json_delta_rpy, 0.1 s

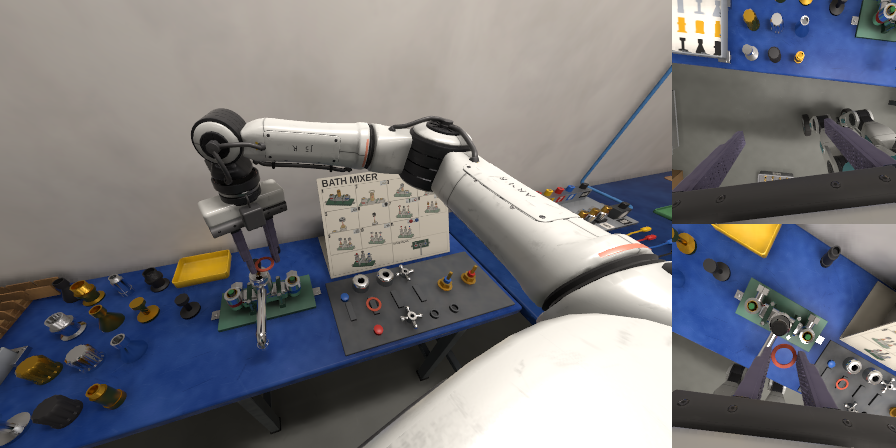R 491 -65 207, -1 -1 -100, 11 -99 1, 40. L 320 360 311, 0 0 -100, 0 -100 0, 128. Base. Head -30 40. Camera 144 -42 572, 66 -38 -64, -50 -87 0

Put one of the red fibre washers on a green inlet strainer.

{"right": {"position": {"x": 9.4, "y": 15.2, "z": 6.1}, "rotation": {"roll": -0.3, "pitch": 0.0, "yaw": 2.2}, "grip": 0.30}}
